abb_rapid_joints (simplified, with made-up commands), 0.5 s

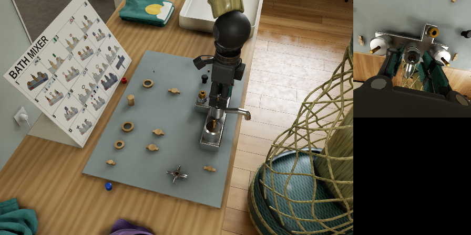R joints 115 27 38 127 -94 -46 129, 541 -95 131, 0 0 -100, -61 -79 0, 44. Torso joints 817. Camera 845 462 797, -18 -60 -78, -96 29 0
MoveAbsJ [115.1,26.8,38.4,126.8,-93.8,-45.8,128.9], v10, fine, tool0;
g_MoveTo 43.8;
Set_torso [816.6];

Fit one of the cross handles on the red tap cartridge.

MoveAbsJ [115.4,26.7,38.5,126.8,-93.5,-45.9,129.6], v10, fine, tool0;
